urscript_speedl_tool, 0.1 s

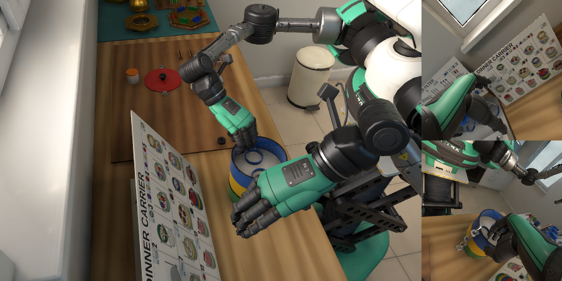R 93 641 583, 12 99 -4, 81 -12 -58, 20, tips 15 28 124, 21 64 125, 4 62 124, -12 60 121, -28 70 109. L 113 487 289, 0 100 0, 98 0 18, 96, tips 15 12 123, 21 -106 124, 4 -106 125, -13 -107 122, -28 -104 102. Base. Camera 802, 2 74 67, 100 -2 0

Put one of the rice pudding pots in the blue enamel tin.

speedl(in_tool([0.056, -0.074, -0.069, 0.02, -0.06, 0.55]), a=5) # right
rq_move(202) # right
set_thumb([0.000, 0.009, -0.001]) # right
set_index([0.000, 0.000, 0.000]) # right
set_middle([0.000, 0.000, 0.000]) # right
set_ring([0.000, 0.000, 0.000]) # right
set_little([0.005, -0.014, 0.000]) # right
speedl(in_tool([0.000, 0.000, 0.000, 0.00, 0.00, 0.00]), a=5) # left
rq_move(0) # left
set_thumb([0.000, 0.000, 0.000]) # left
set_index([0.000, 0.000, 0.000]) # left
set_middle([0.000, 0.000, 0.000]) # left
set_ring([0.000, 0.000, 0.000]) # left
set_little([0.000, 0.000, 0.000]) # left
set_base([0.000, 0.000, 0.00])
